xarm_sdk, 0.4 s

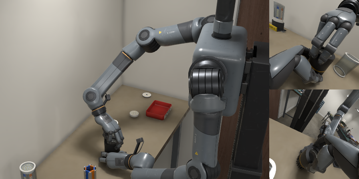R 451 -5 90, -1 1 -100, -88 48 2, 60, tips 18 8 124, 27 85 125, 6 84 125, -14 43 56. L 448 2 23, 38 -77 -51, -90 -44 0, 61, tips 18 -7 124, 27 -84 124, 6 -84 125, -14 -43 56. Camera 0 1388 1198, 22 -84 -50, -96 -26 3
right.set_servo_cartesian([451.0, -4.7, 89.9, 178.9, 0.4, -118.7])
right.set_gripper_position(530)
right.move_thumb(17.8, 8.2, 123.7)
right.move_index(27.0, 84.9, 124.6)
right.move_middle(5.6, 84.2, 124.9)
right.move_ring(-13.5, 42.6, 56.2)
left.set_servo_cartesian([447.7, 1.5, 23.3, 179.9, -59.4, -63.9])
left.set_gripper_position(537)
left.move_thumb(18.2, -7.0, 123.8)
left.move_index(27.0, -84.3, 124.4)
left.move_middle(5.6, -84.0, 124.6)
left.move_ring(-13.6, -43.0, 56.5)

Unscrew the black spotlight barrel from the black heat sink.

right.set_servo_cartesian([450.3, -2.5, 90.7, 179.2, 1.0, -67.7])
right.set_gripper_position(397)
right.move_thumb(19.0, 36.1, 119.7)
right.move_index(26.0, 71.3, 123.5)
right.move_middle(5.6, 71.1, 121.9)
right.move_ring(-13.4, 42.4, 56.6)
left.set_servo_cartesian([447.2, 1.4, 23.2, 180.0, -59.6, -64.1])
left.set_gripper_position(406)
left.move_thumb(20.1, -47.0, 115.8)
left.move_index(25.0, -63.1, 121.4)
left.move_middle(5.6, -65.7, 121.1)
left.move_ring(-13.5, -43.1, 56.5)
